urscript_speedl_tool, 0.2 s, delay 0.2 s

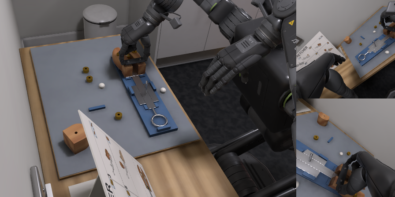R 10 632 820, 1 100 -3, -93 0 -37, 42, tips 15 7 125, 16 82 126, 6 45 63, -10 42 56, -22 42 51. L 238 509 597, 0 100 0, 95 0 30, 96, tips 15 12 123, 21 -106 124, 4 -106 125, -13 -107 122, -28 -104 102. Camera 718, 6 70 71, 100 -9 0

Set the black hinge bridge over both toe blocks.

speedl(in_tool([-0.001, -0.002, 0.005, 0.00, 0.00, 0.00]), a=5) # right
rq_move(184) # right
set_thumb([0.005, 0.002, 0.000]) # right
set_index([0.000, 0.000, 0.000]) # right
set_middle([0.000, 0.000, 0.000]) # right
set_ring([0.002, 0.007, -0.003]) # right
set_little([0.000, 0.000, 0.000]) # right
speedl(in_tool([0.000, 0.002, -0.001, 0.00, 0.00, 0.00]), a=5) # left
rq_move(0) # left
set_thumb([0.000, 0.000, 0.000]) # left
set_index([0.000, 0.000, 0.000]) # left
set_middle([0.000, 0.000, 0.000]) # left
set_ring([0.000, 0.000, 0.000]) # left
set_little([0.000, 0.000, 0.000]) # left
